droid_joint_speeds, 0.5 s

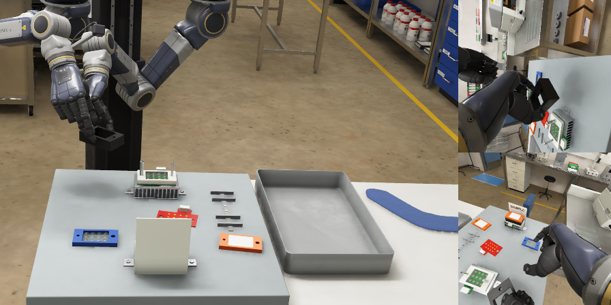R joints 80 86 -73 119 72 -70 71, 467 -260 224, 16 40 -90, 93 -38 0, 39, tips 15 10 124, 15 84 125, 6 43 74, -10 40 66, -21 39 59. L joints -91 47 32 89 -51 -84 -26, 368 -207 150, 47 30 -83, -54 84 0, 33, tips 15 -13 124, 15 -77 125, 6 -45 63, -10 -43 56, -22 -42 51. Torso joints 588. Base. Camera 1785 -678 815, -78 46 -42, 47 88 10

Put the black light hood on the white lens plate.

[0.00, 0.00, 0.00, 0.00, 0.00, 0.00, 0.00, 0.59, 0.000, 0.000, 0.000, 0.000, 0.000, 0.000, 0.000, 0.000, 0.000, 0.000, 0.000, 0.000, 0.000, 0.000, 0.000, 0.17, -0.01, 0.04, -0.05, -0.35, -0.14, 0.40, 0.82, 0.000, 0.000, 0.000, 0.000, 0.000, 0.000, 0.000, 0.000, 0.000, 0.000, 0.000, 0.000, 0.000, 0.000, 0.000, 0.000, 0.000, 0.000, 0.000]
